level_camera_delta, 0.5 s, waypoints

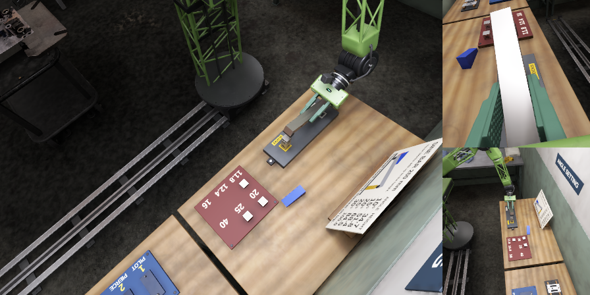R 169 824 489, -70 42 -58, -67 -9 74, 30. Base. Camera 931, -13 89 43, 99 14 0

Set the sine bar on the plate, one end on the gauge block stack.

R499515499500499500488 B500500500
